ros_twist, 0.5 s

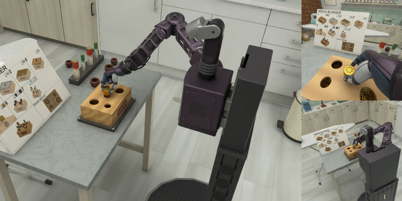R 479 -23 121, 3 59 -81, 100 -5 0, 16, tips 13 18 105, 12 55 106, 5 38 53, -8 35 47, -18 35 42. Base. Camera -91 988 996, 26 -73 -63, -93 -37 5

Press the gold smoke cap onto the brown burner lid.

twist: {linear: {x: 0.000, y: 0.000, z: -0.016}, angular: {x: 0.00, y: 0.00, z: 0.00}}
gripper: {position: 0.000}
thumb: {thumb_x: 0.000, thumb_y: 0.000, thumb_z: 0.000}
index: {index_x: 0.000, index_y: 0.000, index_z: 0.000}
middle: {middle_x: 0.000, middle_y: 0.000, middle_z: 0.000}
ring: {ring_x: 0.000, ring_y: 0.000, ring_z: 0.000}
little: {little_x: 0.000, little_y: 0.000, little_z: 0.000}
cmd_vel: {linear: {x: 0.000, y: 0.000}, angular: {z: 0.000}}
